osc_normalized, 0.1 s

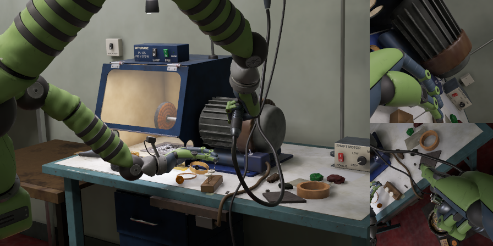R 572 -422 270, 4 85 -53, 64 -43 -64, 0, tips 73 113 91, 22 34 57, 5 35 55. L 861 -206 81, 41 -91 -5, -91 -41 -1, 3, tips 14 -29 146, 23 -43 143, 6 -50 144. Camera -623 -1242 565, 78 60 -20, 60 -80 -4

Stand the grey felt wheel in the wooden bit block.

[0.000, 0.000, 0.000, 0.000, 0.000, 0.000, 1.00, 0.000, 0.000, 0.000, 0.000, 0.000, 0.000, 0.000, 0.000, 0.000, 0.001, -0.005, -0.012, 0.011, -0.025, -0.030, 1.00, 0.001, 0.007, 0.001, 0.000, 0.000, 0.000, 0.000, 0.000, 0.000]
